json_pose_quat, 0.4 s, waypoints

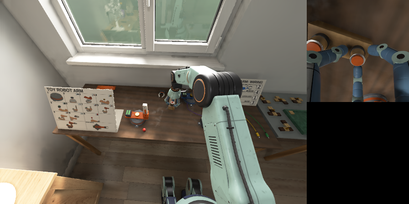R 586 103 58, 0 0 -100, -95 31 0, 41, tips 0 -28 147, 24 14 147, -25 14 147. Base. Camera 52 215 724, 63 4 -78, 6 -100 0
{"arm": {"position": [0.586, 0.103, 0.058], "rotation": [0.002, 0.588, -0.809, 0.000], "gripper": 0.041, "thumb": [0.000, -0.028, 0.147], "index": [0.024, 0.014, 0.147], "middle": [-0.025, 0.014, 0.147]}, "base": [0.000, 0.000, 0.000]}

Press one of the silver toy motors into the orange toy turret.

{"arm": {"gripper": 0.008, "thumb": [0.000, -0.016, 0.145], "index": [0.013, 0.007, 0.144], "middle": [-0.013, 0.007, 0.144]}}
